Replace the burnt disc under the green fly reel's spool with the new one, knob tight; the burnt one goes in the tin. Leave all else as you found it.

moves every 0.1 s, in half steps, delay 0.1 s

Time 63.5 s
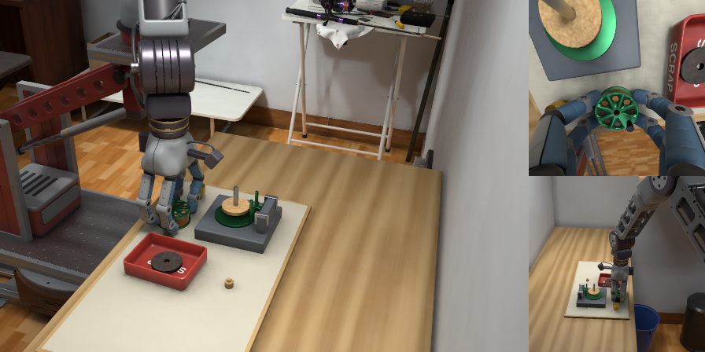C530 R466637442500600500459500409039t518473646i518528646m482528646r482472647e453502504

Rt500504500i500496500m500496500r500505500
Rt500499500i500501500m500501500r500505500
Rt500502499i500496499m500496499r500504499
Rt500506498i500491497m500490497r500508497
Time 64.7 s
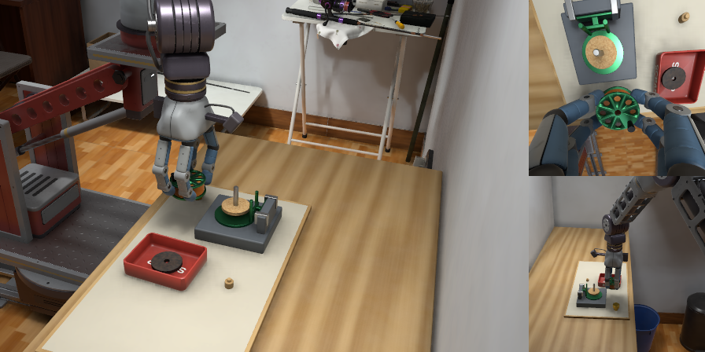C530 R476618441500600500464500407034t519476646i518526646m482526646r482476646e457493511

R576452491500490500500i500486496r500514496
R568474492500490500500m500487497
R552496493500492500500t499507498
R529518496
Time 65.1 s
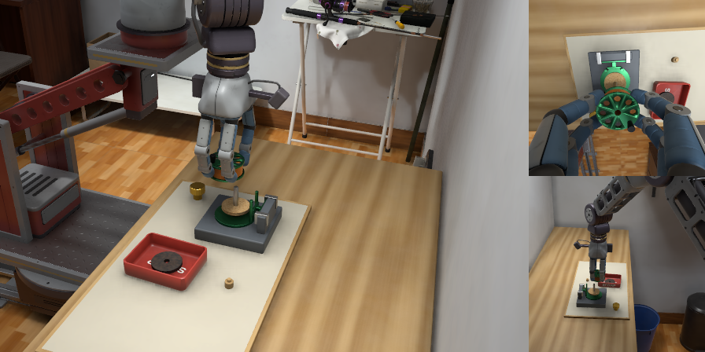C530 R489611440500600500469500405033t519477646i518526646m482525646r482476647e462493513

R513528499500498500500
R503518499
hold
R498500499
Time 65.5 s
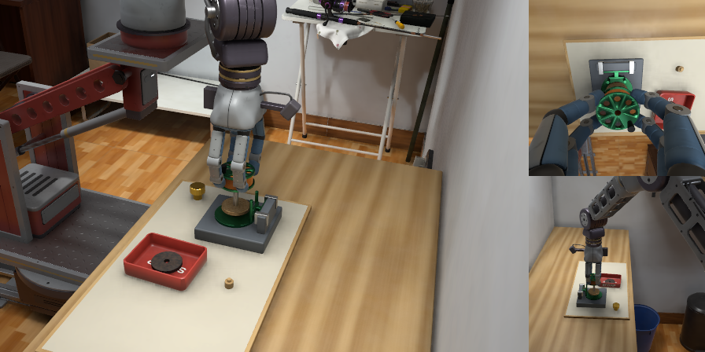C530 R492615439499600500471500404033t518476646i518526646m482525647r482476647e465496512

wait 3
R500502500
R499504502501500498500
R499506502
R499508502
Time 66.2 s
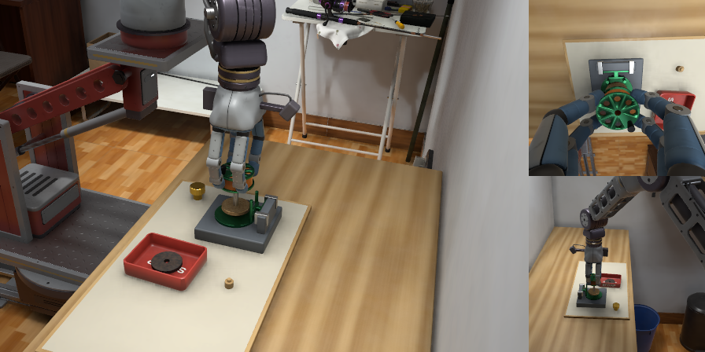C530 R492616439500600500471500404033t518476646i518526646m482525647r482476647e465496511

R502510501
R500512500
R500512500
R500512500
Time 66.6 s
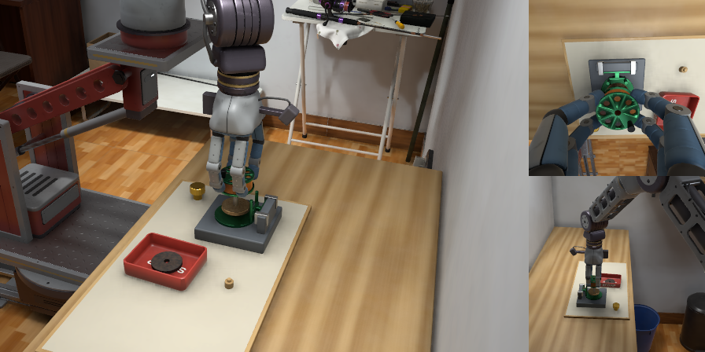C530 R492618439500600500471500404033t518476646i518526646m482525647r482476647e465498510

R500510500
R500510500
R500512500
R500512500
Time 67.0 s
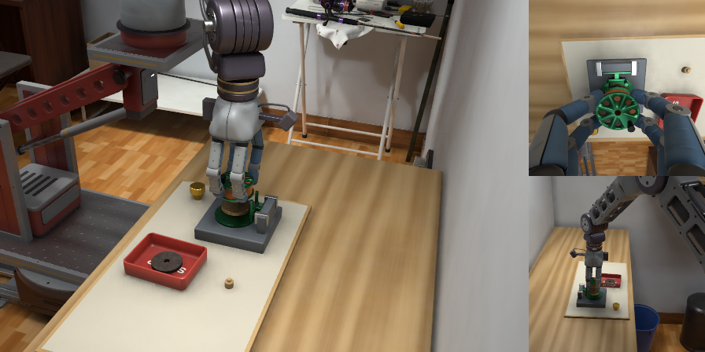C530 R492620439500600500471500404033t518476646i518526646m482525647r482476647e465499510

R500512500
R500510500
R500512500
R500510500
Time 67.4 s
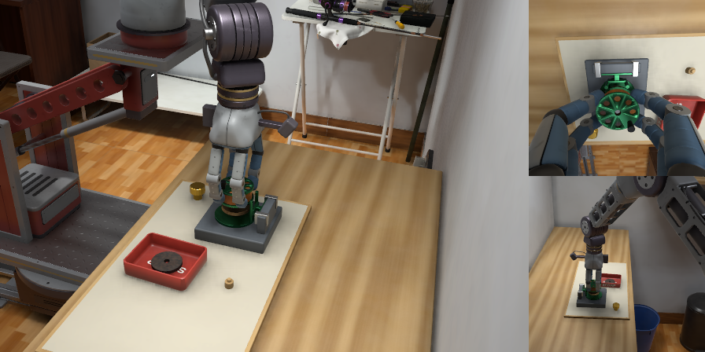C530 R492623439500600500471500404033t518476646i518526646m482525647r482476647e466500509

R500512500
R500512500
R500510500
hold
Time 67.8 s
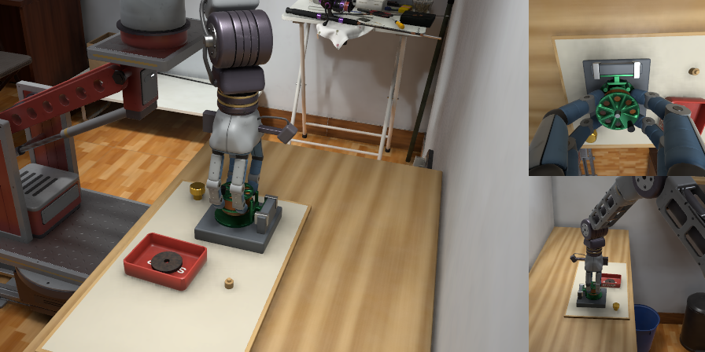C530 R492625439500600500471500404033t518476646i518526646m482525647r482476647e466502508

hold
Rt500506498i500490497m500490497r500510497
R500500500500498500500t500502499i500496499m500497499r500504499
Rt500499500i500501500m500501500r500499500
hold
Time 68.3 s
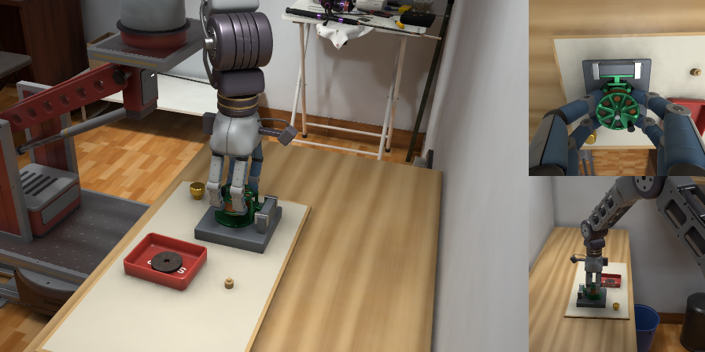C530 R492626439500600500472500404034t519476646i518526646m482526647r482476647e466502508

Rt500499500i500501500m500501500r500499500
Rt500499500i500501500m500501500r500498500
Rt500497500i500504500m500503500r500496500
R500496500t500492500i500507500m500507500r500492500
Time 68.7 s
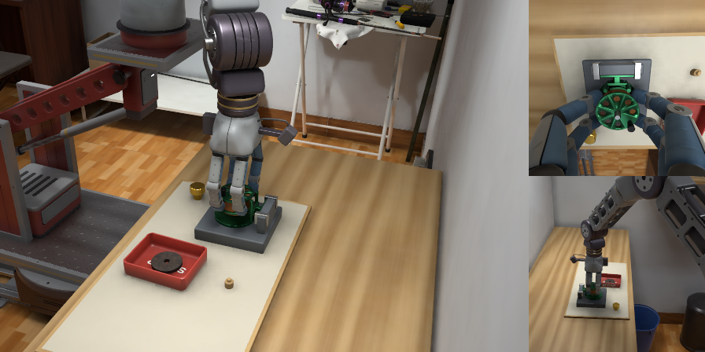C530 R492626439500600500472500404038t519474646i518528646m482528647r482473647e466502508

R500476500t500492500i500508500m500507500r500492500
R500458500i500505500
R499448502500496500500
R497450503500486500500
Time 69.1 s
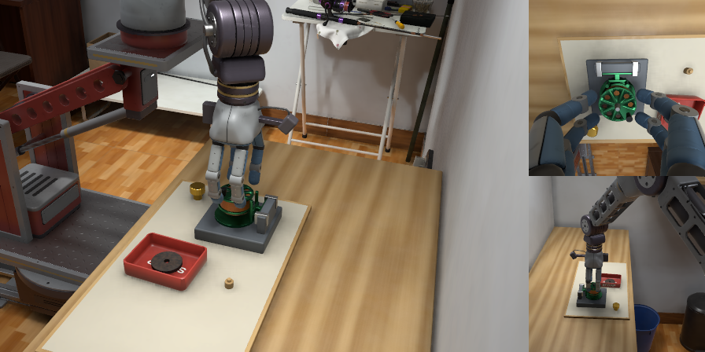C530 R492620439500600500472500404052t519466646i518535646m482534647r482466647e465499510

R492456510500456500500
R487464516500426500500
R482476523500404500500
R480486524500392500500
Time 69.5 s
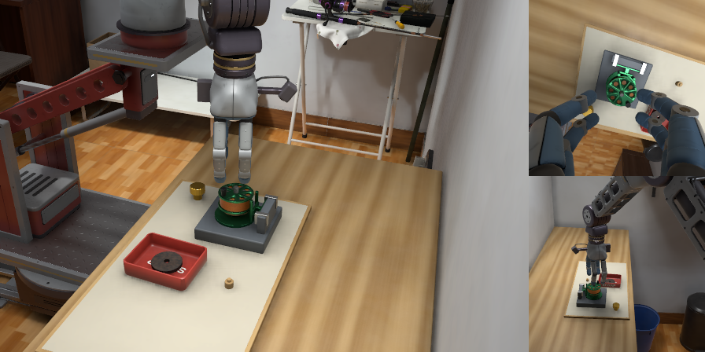C530 R489611443500600500519500402053t519466646i518535646m482535647r482466647e463491515

R482494525500388500500
R482498525500388500500
R481502527500388500500
R480508524500388500500
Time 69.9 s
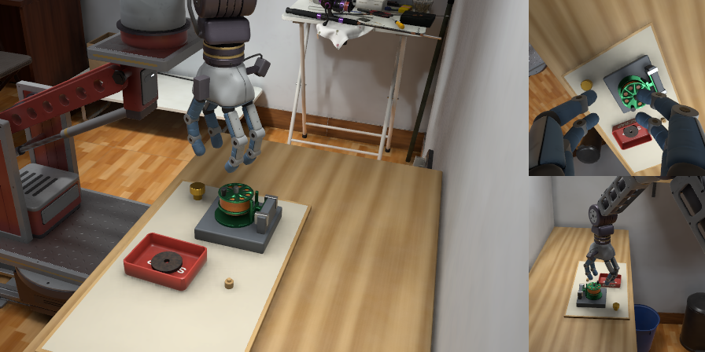C530 R486610447501600500579499438053t519466646i518535646m482535647r482466647e461488517

R480514524500386500500
R480518524499386502500
R481526527499388502500
R482536525502390501500
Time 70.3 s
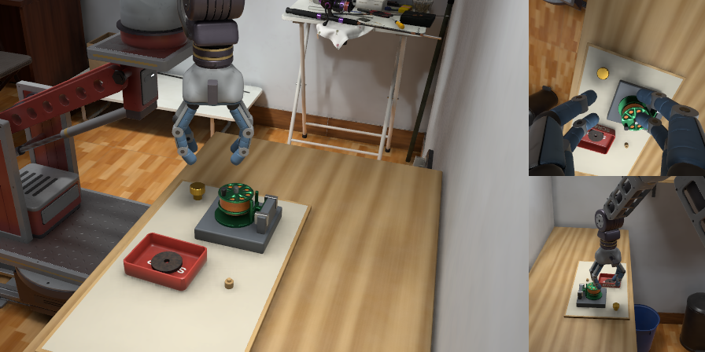C530 R482613452500600499599500516053t519466646i518535646m482535647r482466647e459485519

R483550521502402501500
R486558518500418500500
R491554512500448500500
R496542505500474500500
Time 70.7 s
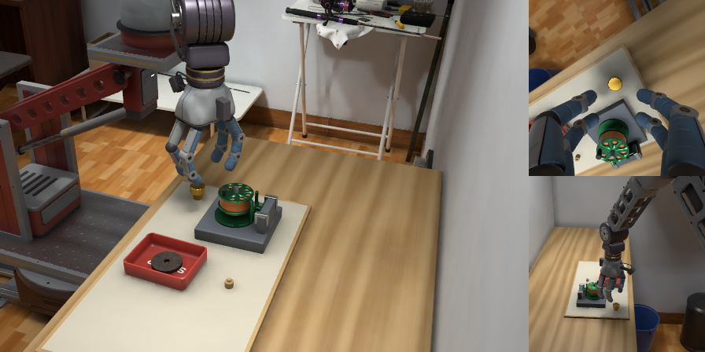C530 R478623457500600500569500573053t519466646i518535646m482535647r482466647e459488517

R499526502
hold
hold
hold
R500514500t500503500i500497500m500496500r500504500
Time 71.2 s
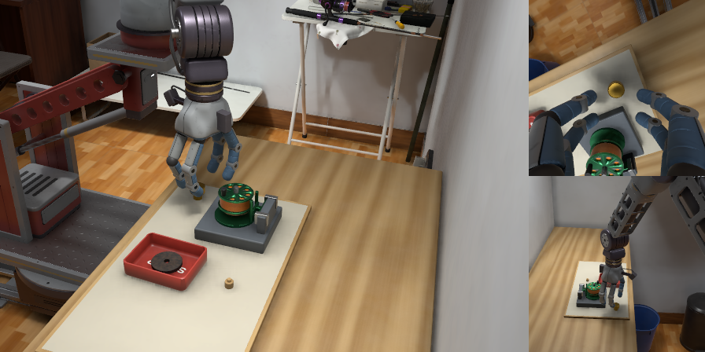C530 R478628457500600500564500577053t519466646i518535646m482535647r482466647e460491514

R498528499t500506500i500493500m500493500r500507500
R498530499t500509500i500490500m500490500r500510500
R498522499t500511500i500488500m500489500r500511500
Rt500511500i500488500m500488500r500512500
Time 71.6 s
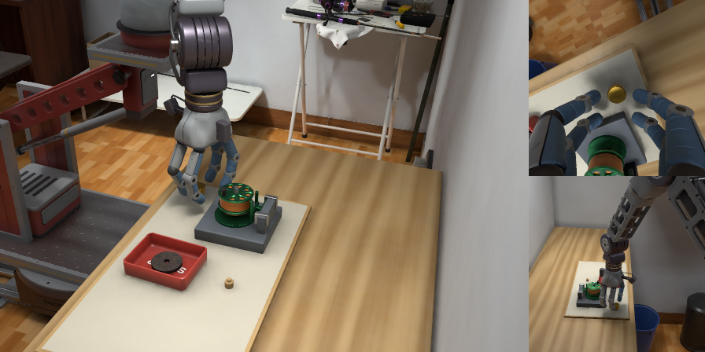C530 R478633457500600500564500577035t519475646i518526646m482526647r482474647e460494512

R500504500t500505500i500495500m500495500r500504500
Rt500504499i500494498m500493498r500507498
Rt500508497i500487495m500487495r500513495
Rt500514495i500480492m500480492r500520492
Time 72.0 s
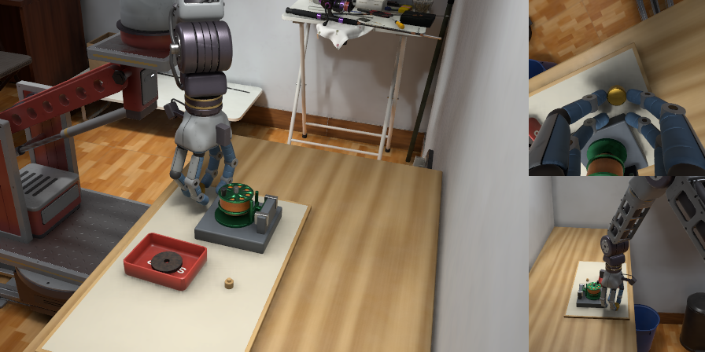C530 R478634457500600500564500577022t519481646i518519646m482517645r482484645e460494511

R500496500i500482493m500483493
R501480498m500488496r500509497
R502460494500498500500t500513495i500482494m500491497r500504499
R510434491500488500500
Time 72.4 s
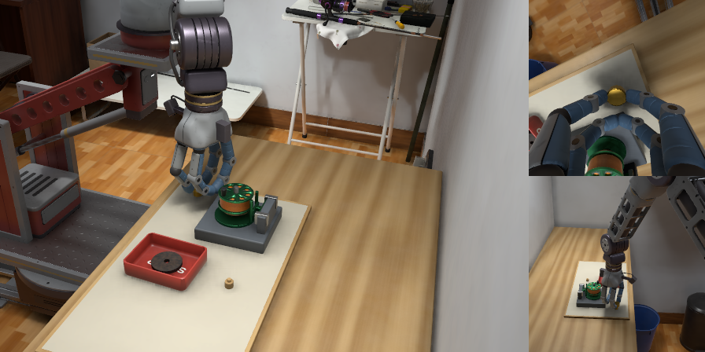C530 R478630457500600500563500577021t519482646i518518645m482508643r482496641e460492513

R520418482500474500500
R533416470500456500500
R545424457500440500500
R555438448500430500500
